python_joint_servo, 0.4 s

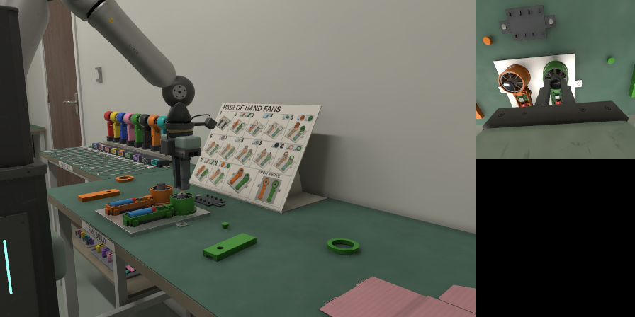R joints 77 19 -31 122 14 42 -27, -61 -398 81, 0 0 -100, -100 0 0, 20. Torso joints 426. Base. Camera -834 82 304, 75 -64 -18, -65 -76 -1
arm.servo_j([1.343, 0.329, -0.546, 2.132, 0.251, 0.742, -0.476])
arm.gripper.move(0.020)
torso.move(0.426)
base.move(0.000, 0.000, 0.000)

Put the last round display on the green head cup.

arm.servo_j([1.352, 0.346, -0.537, 2.141, 0.266, 0.719, -0.490])
arm.gripper.move(0.000)
